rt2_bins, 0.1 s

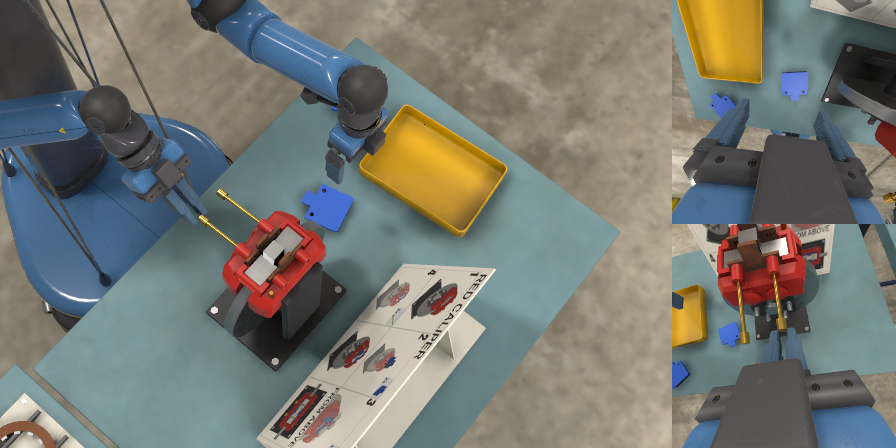R 446 -72 255, 70 0 -71, 0 -100 0, 11. L 570 192 221, 0 0 -100, 0 -100 0, 94. Base. Camera 950 -411 1716, -20 30 -93, 77 64 4

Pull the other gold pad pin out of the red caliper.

0 126 128 128 128 128 128 255 128 128 128 128 128 128 0 128 128 128
